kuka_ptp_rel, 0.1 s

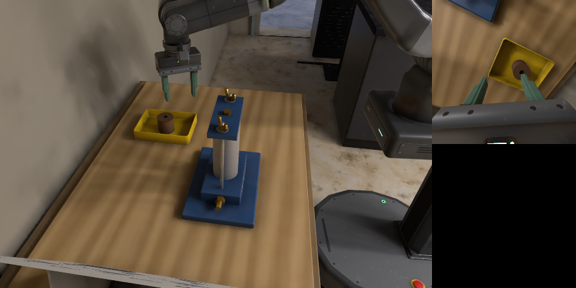R joints -12 61 43 0 76 77, 752 82 936, 0 0 -100, 91 42 0, 64. Torso joints 464. Base. Camera 592 883 1408, 6 -78 -62, -100 -8 0

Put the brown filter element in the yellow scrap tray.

PTP_REL {A1 -0.13, A2 -2.62, A3 2.72, A4 0.00, A5 -0.08, A6 0.13}
